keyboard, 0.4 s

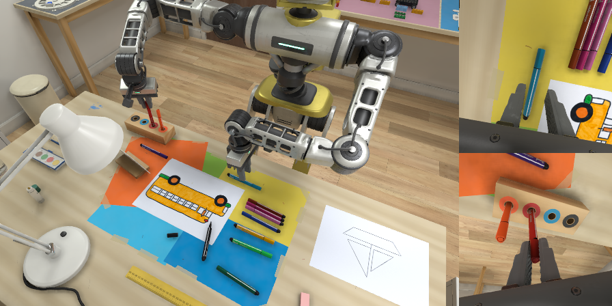R -299 629 779, -2 95 30, -100 0 -6, 12. L 46 720 539, 12 99 -7, -48 0 -88, 28. Base. Camera 777, 0 75 66, 100 1 0

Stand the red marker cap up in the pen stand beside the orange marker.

R> d1 f18 x12 L> d10 f32 s3 x7
